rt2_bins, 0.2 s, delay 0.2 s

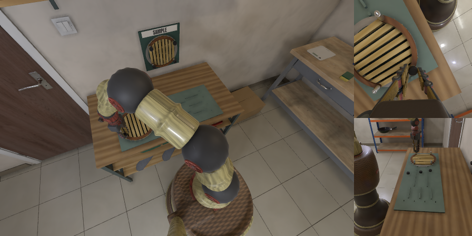R 534 317 75, 0 1 -100, -87 50 0, 27. Camera 38 168 938, 46 -21 -86, -41 -91 0

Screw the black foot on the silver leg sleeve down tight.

0 128 128 128 128 128 127 175
